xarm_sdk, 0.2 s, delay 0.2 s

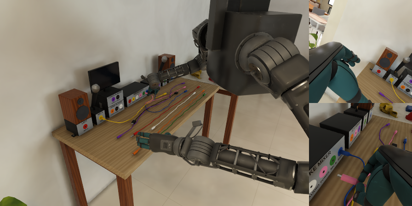R 266 -642 68, 34 -25 -91, -65 -76 -4, 0, tips 18 35 107, 19 51 108, 7 45 63, -10 43 56. L 348 100 247, 9 -89 -44, -99 -2 -15, 96, tips 15 12 123, 21 -106 124, 4 -106 125, -13 -107 122. Base. Camera 447 744 726, -14 -88 -46, -99 16 -1
right.set_servo_cartesian([266.0, -642.1, 67.8, -177.6, -25.0, -41.9])
right.set_gripper_position(0)
right.move_thumb(17.6, 34.8, 106.7)
right.move_index(19.2, 50.6, 108.2)
right.move_middle(6.5, 45.3, 62.9)
right.move_ring(-10.1, 43.0, 56.1)
left.set_servo_cartesian([348.2, 100.1, 246.6, -160.9, -62.0, -105.9])
left.set_gripper_position(850)
left.move_thumb(15.1, 12.0, 123.1)
left.move_index(21.1, -105.7, 124.2)
left.move_middle(4.0, -106.2, 125.3)
left.move_ring(-12.5, -106.9, 121.5)
base.move(0.0, 0.0, 0.0)

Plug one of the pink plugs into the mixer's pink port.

right.set_servo_cartesian([276.7, -671.4, 37.2, -177.6, -25.0, -46.4])
right.move_thumb(17.6, 38.9, 105.5)
right.move_index(20.2, 46.5, 106.0)
right.move_middle(6.5, 44.3, 65.9)
right.move_ring(-10.1, 42.2, 58.0)
left.set_servo_cartesian([348.0, 99.9, 246.8, -160.9, -62.1, -105.9])
